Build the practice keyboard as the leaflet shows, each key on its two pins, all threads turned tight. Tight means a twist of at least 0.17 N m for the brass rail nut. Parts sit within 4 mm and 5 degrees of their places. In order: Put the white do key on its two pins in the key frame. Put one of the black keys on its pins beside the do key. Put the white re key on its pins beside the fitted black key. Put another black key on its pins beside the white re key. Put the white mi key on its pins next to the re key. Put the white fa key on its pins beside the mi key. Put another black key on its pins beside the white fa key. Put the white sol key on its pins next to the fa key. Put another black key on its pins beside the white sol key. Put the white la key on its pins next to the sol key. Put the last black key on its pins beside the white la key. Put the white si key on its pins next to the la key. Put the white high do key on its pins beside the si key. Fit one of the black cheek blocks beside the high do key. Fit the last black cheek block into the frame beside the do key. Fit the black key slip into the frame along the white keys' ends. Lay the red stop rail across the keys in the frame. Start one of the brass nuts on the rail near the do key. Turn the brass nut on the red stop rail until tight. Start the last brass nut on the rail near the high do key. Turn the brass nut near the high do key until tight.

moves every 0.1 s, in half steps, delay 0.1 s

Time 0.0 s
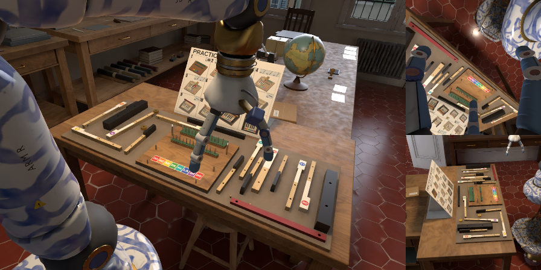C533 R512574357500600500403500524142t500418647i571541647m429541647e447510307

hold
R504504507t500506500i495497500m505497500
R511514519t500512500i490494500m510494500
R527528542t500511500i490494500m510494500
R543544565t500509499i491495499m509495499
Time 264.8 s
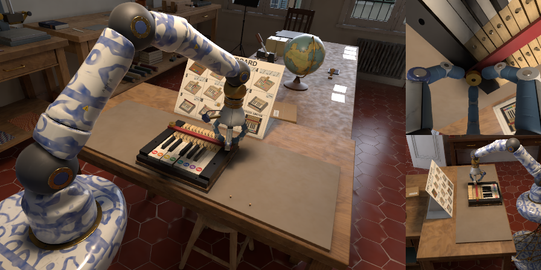C533 R525629438500600500504500600032t500476632i521512632m479512633e461532402

R500500500501382501500
R500500500501384501500
R500498500501382499500
R500498500501380499500
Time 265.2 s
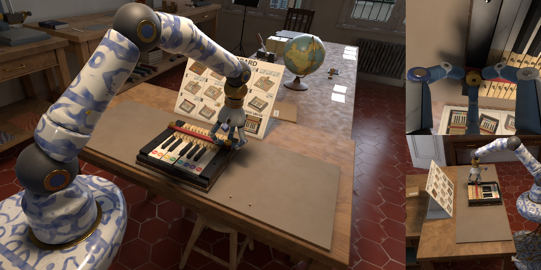C533 R525629438500600500426500567032t500476632i521512632m479512633e464531398

R500498500500382500500
R500500500500384500500e511500483
R500500500501382499500
R500500500501390499500
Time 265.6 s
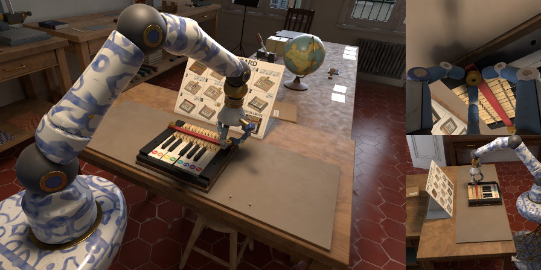C533 R525629438500600500401500486032t500476632i521512632m479512633e468531393

R500498500500430500500
hold
R500500500
hold
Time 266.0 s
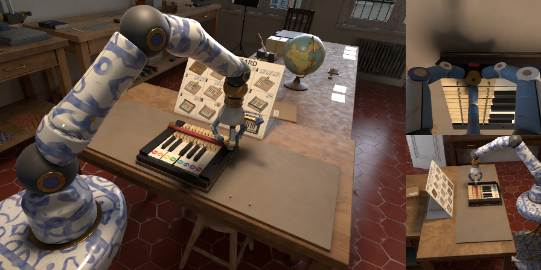C533 R525629438500600500416500446032t500476632i521512632m479512633e470531390

hold
hold
Rt500506500i495497500m505497500e506500492
Rt500508500i494496500m506496500
R500500497500502500500t500504498i494497497m506497497
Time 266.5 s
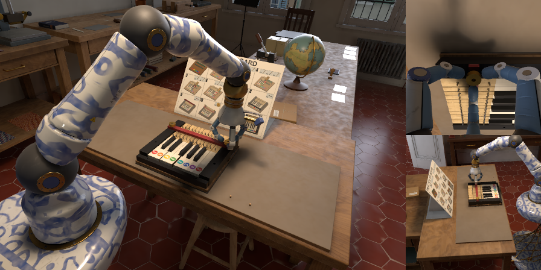C533 R525629438500600500415500447030t500477632i520511633m480512633e470531390

R500502500500504500500t500499500i499499500m501500500e506502492
R500502500500510500500t500501499i496498498m505498498
R500500500500522500500t500507497i488494493m512493493
R500500500500560500500t500513492i482490486m519489486
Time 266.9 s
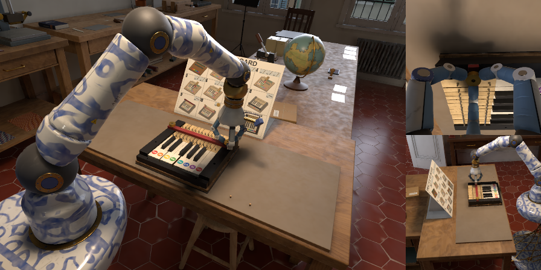C533 R525630438500600500413500450022t500480632i516509632m483510632e471532388

R500500500500598500500t500514491i480489484m520488483
R500500500500614500500i480490484
R500500500500618500500
R500500500499616501500
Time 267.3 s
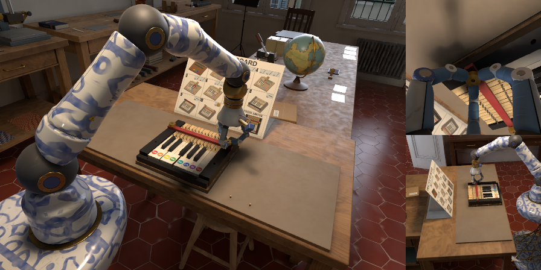C533 R525630438500600500400500509019t500483631i516507631m485510632e469531391

R500500500499618501500
R500500500500618500500i479490484
R501502499500618500500
R501502499499616501500
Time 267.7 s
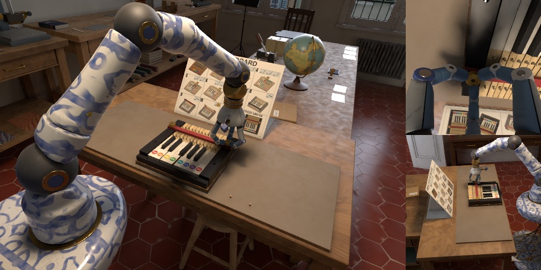C533 R525630438500600500443500582019t500483631i516507631m485510632e465531396

R501502499499618501500
R501502499499618501500
R501502499500618500500
R501502499500618500500e481508530
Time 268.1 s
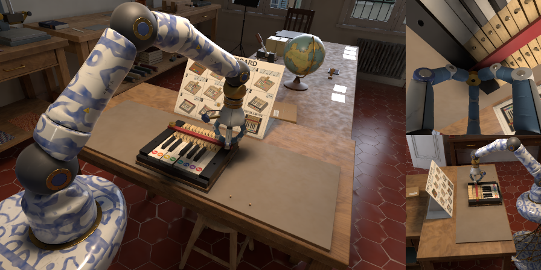C533 R525630438500600500527500596019t500483631i516508632m485510632e462532400

R501502499499618501500
R501502499499618501500
R501502499500616500500
R500502497500618500500i478491483m519487483
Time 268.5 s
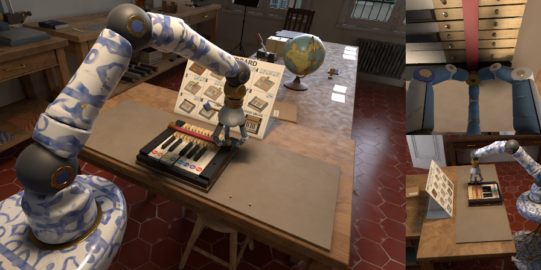C533 R525629438500600500591500541019t500483631i516507631m485510632e458533406

R500502497500618500500
R500504497499618501500
R500504497499618501500
R500504497500618500500e481518530
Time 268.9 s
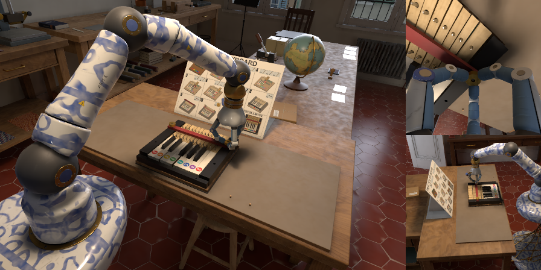C533 R525629438500600500590500457019t500483631i516507631m485510632e455536411

R500504497500616500500
R500504497499618501500
R499504499499620501500i478492484
R499504499497618500500
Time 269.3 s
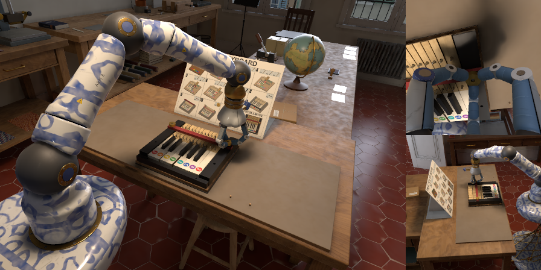C533 R525629438500600501525501403019t500483631i515507631m485509632e452539417

R499504499497618500500
R499504499499618501500e484530532
R499504499499618501500
R499504499499618501500e486536531
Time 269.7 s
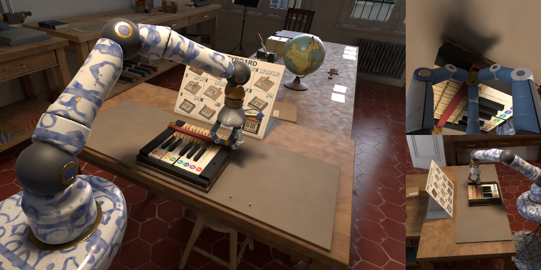C533 R525629438500600500441500419019t500483631i515508631m484509632e449544423

R499504499499610501500
R499504499497570500500
hold
hold
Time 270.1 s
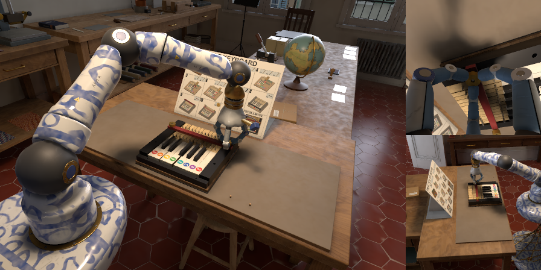C533 R525629438500600500402500479019t500483631i515508631m484509632e446550427

hold
Rt500507496i488495493m511493493
Rt500500501i499500500m501500500
R500504500500490500500t500499500i501500500m499500500
R500502500500474500500t500498500i501501500m499501500
R500502500500442500500t500497500i502501500m498501500
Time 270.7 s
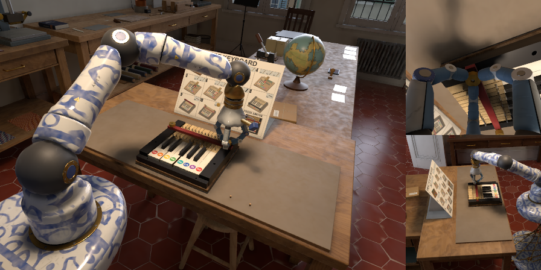C533 R525629438501600500402501479020t500482632i516508632m484510632e446550427

R500502500500410500500t500497500i502501500m498501500
R499500499500394500500t500495500i505503500m496502500
R499498499500392500500m497502500
R500498500500394500500t500498501e510480482
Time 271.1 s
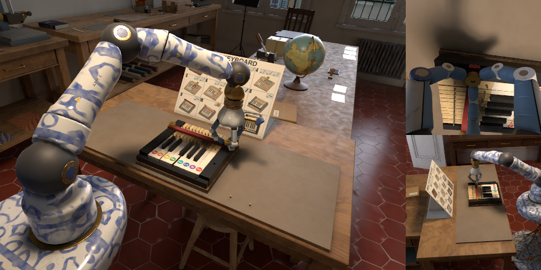C533 R525630438500600500430500428027t500478632i518510632m481511633e448546424

R500500500500394500500t500499501
R500500500501392501500
R500498500501392501500
R500498500501392499500
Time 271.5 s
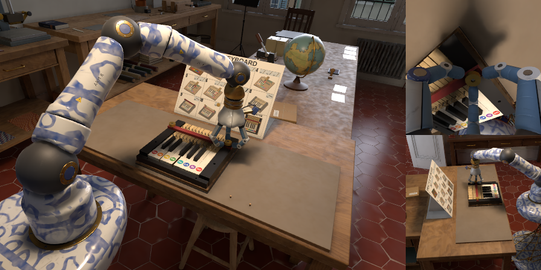C533 R525630438500600500503500400033t500475633i521512632m479512633e450541419

R500498500501392499500
R500498500500394500500e511488480
R500500500500394500500
R500500500501394501500
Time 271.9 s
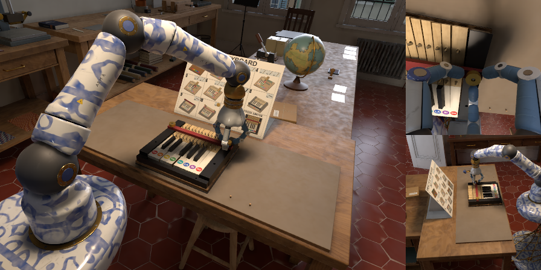C533 R525629438500600500574500432033t500475633i521512632m479512633e453537414

R500498500501400501500
R500498500500436500500
hold
R500500500
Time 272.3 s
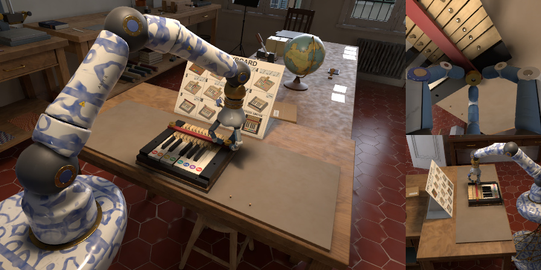C533 R525629438500600500600500493033t500475633i521512632m479512633e456535410

hold
Rt500504500i498499501m502499500
R500500500t500506500i493496501m507496500
Ri491495500m509495500
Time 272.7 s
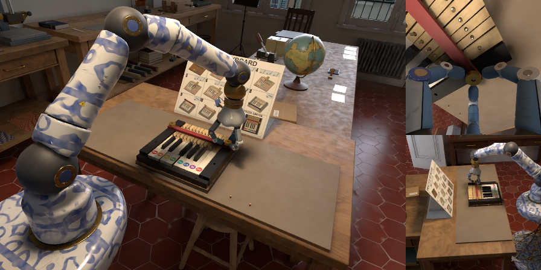C533 R525629438500600500600500493030t500477633i521512633m480512633e456535410

R500500500500502500500t500504500i495498500m504497500
R499500501500504500500t500503500i499500500m500500499
R499500501500510500500t500501498i494497496m505497496
R500500500500522500500t500507494i486492490m514492490
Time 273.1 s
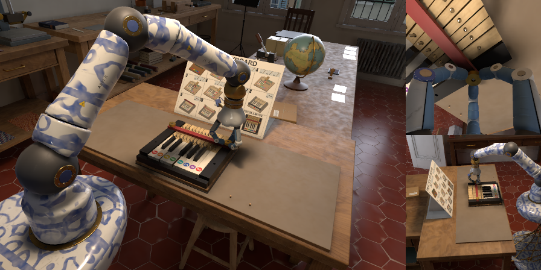C533 R525630438500600500600500491021t500482633i516509634m483510633e456535410

R500500500500552500500t500509493i483490487m517490488
R499500501500584500500
R499500501500598500500i483493488e484514527
R500500503500602500500t500511493i481492486m516489487
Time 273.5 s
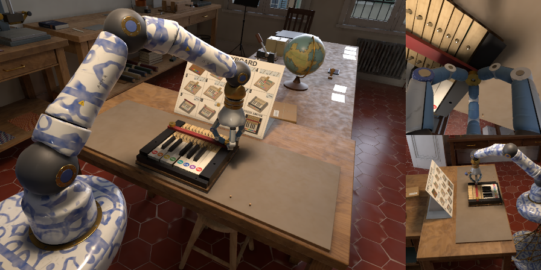C533 R525630438500600500585500448018t500482632i516507632m486509632e455536412

R500500503500604500500t500513491i479491484m518488485
R501500501500596500500i478492483m518486484
R500498500499560499500t500513491m517484484
Rt500512492i477497484m516481484
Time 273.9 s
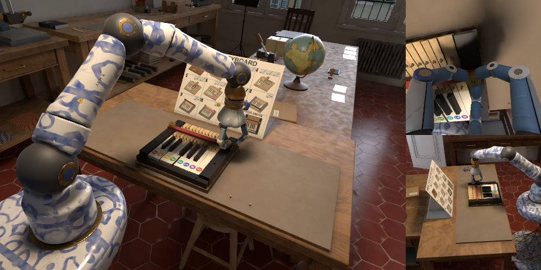C533 R525630438500600500532500405017t500483631i516502631m489513631e452540417

R500498500500504500500i477498484m515481484
hold
R500498500500506500500i476499484m515480484
R500498500499536499500
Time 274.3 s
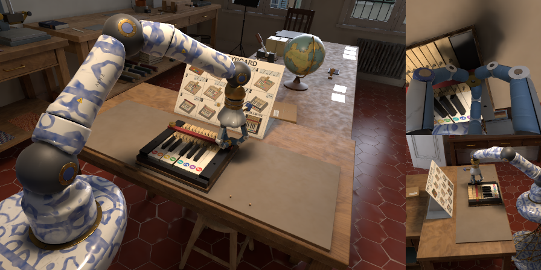C533 R525630438500600500527500404017t500483631i516502631m489513631e451540418

R499498499499568499500i476500484m514479483
R497498500500584500500
R499498499499580501500
R500498500497550500500i475501484m514478483
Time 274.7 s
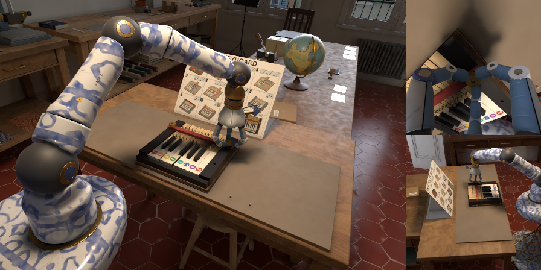C533 R525630438500600501480501402017t500483631i516502631m489512631e450542420

R499498501499520499500
hold
R497498500500502500500i475503484m513476482
R497498500500506500500e496506507
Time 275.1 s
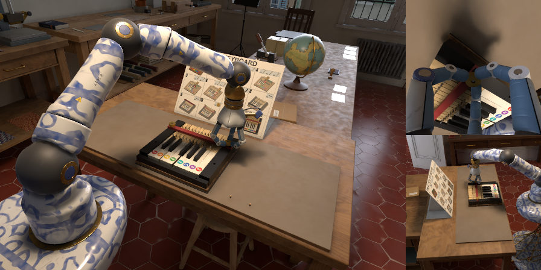C533 R525630438500600500466500406017t500483631i515502631m489512632e449543421

R497498500500530500500
R499498501497552500500
R499498501497542500500i474504484m513475482
hold
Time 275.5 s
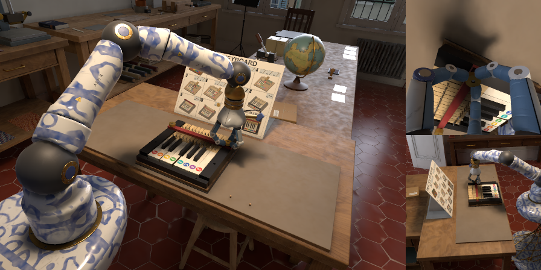C533 R525630438500600500445500416017t500483631i515502631m488512632e448545423

Ri474506484
hold
Rt500510494i479503488m511480486
Rt500503498i493500497m505494497
Rt500499500i500500501m500500501
Rt500499500i501501500m499500500
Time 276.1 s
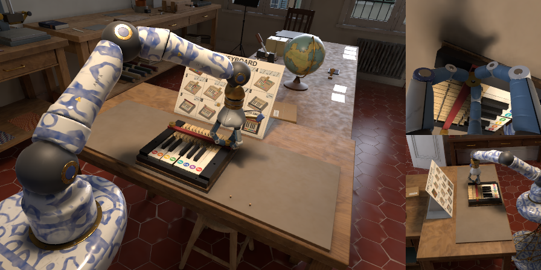C533 R525630438500600500443500418018t500483631i516501632m488513632e448545424

R500500500500502500500t500498500m498500500
Rt500497500i501503499m497500499
Rt500494500i504506499m494501499
Rt500489502i511510500m487503500
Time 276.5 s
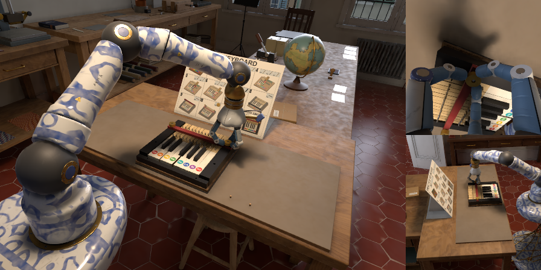C533 R525630438500600500442500419023t500480631i519503632m486514632e448545424

Rt500491501i510513500m488502500
Ri506509501m492501501
Ri501504501
hold
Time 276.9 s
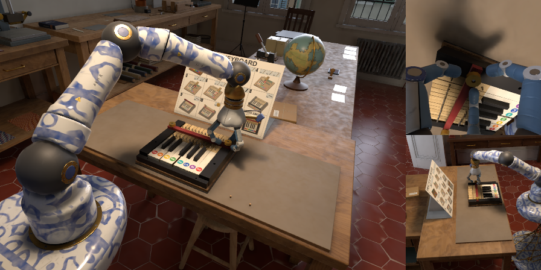C533 R525630438500600500442500419045t500470632i528515632m474516632e448545424

hold
R500498500i499500500
R500496500
R500484500
R497468500
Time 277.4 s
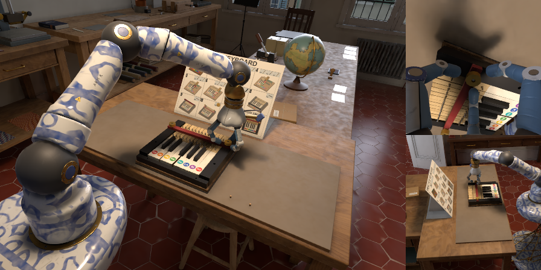C533 R525629438500600500442500419045t500470632i527515633m474516633e448545424

R489444503
R474428508
R442440521
R409460530
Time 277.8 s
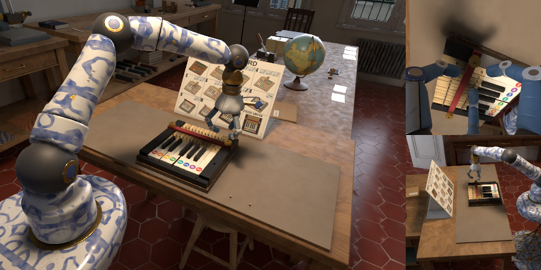C533 R521617440500600500442501419045t500470632i527515633m474516633e445540421

R391474537e410470491
R387480539
R385482540
R385482540
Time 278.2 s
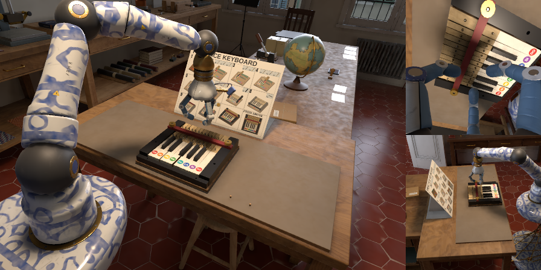C533 R498611448501600501442501419045t500470632i527515633m474516633e426533418

R385482540
R385482540
R384482539
R384480539499500501500e432498477
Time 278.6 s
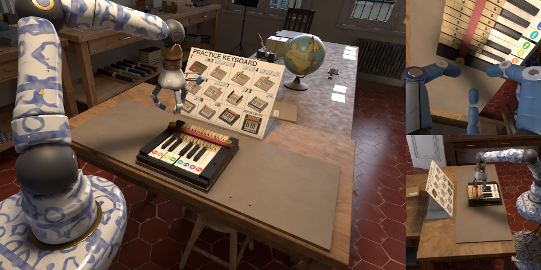C533 R474607457501600501442501419045t500470632i527515633m474516633e409529412

R391482537
R402486535e444512488
R429488525e452520500
R456492515e469516503
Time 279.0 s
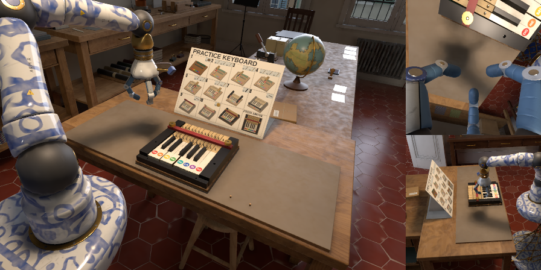C533 R451604464501600500442501419045t500470632i527515633m474516633e395529407

R479498507
hold
R500500500
hold
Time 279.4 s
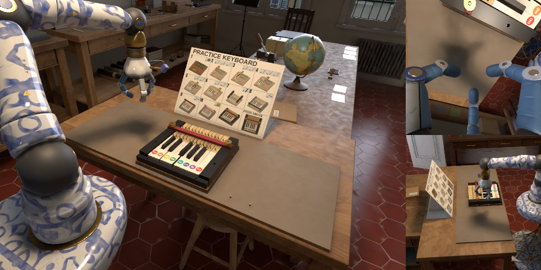C533 R447603466500600500442500419045t500470632i527515633m474516633e391531407

hold
hold
hold
hold
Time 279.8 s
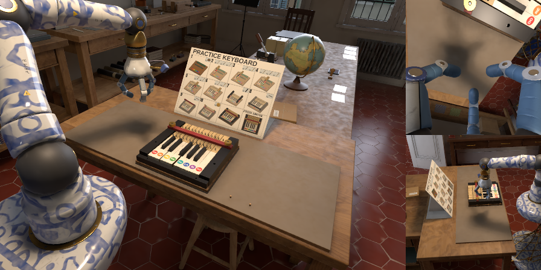C533 R447603466500600500442500419045t500470632i527515633m474516633e391531407

hold
hold
hold
hold
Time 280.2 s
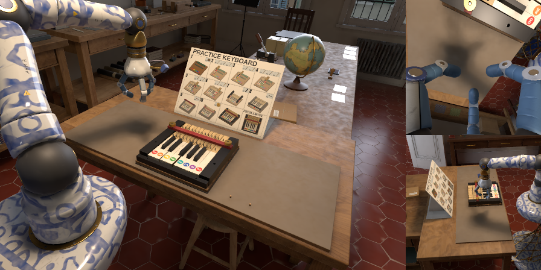C533 R447603466500600500442500419045t500470632i527515633m474516633e391531407

done
